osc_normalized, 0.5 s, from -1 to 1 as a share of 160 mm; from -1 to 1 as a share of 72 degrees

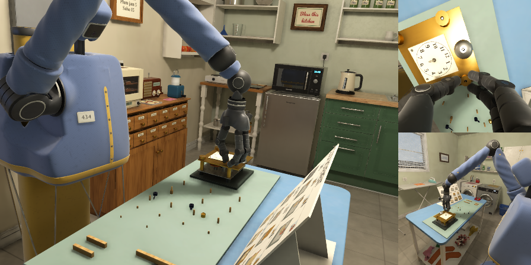R 668 143 104, -1 0 -100, 96 -27 0, 13, tips 0 -19 176, 15 16 178, -15 17 178. Base. Camera 1141 -782 472, -53 81 -26, 82 57 8

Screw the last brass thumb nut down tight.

[0.008, 0.008, 0.001, -0.006, -0.006, -0.780, 1.00, 0.000, 0.015, -0.004, 0.000, -0.007, -0.003, 0.000, -0.011, -0.003, 0.000, 0.000, 0.000]
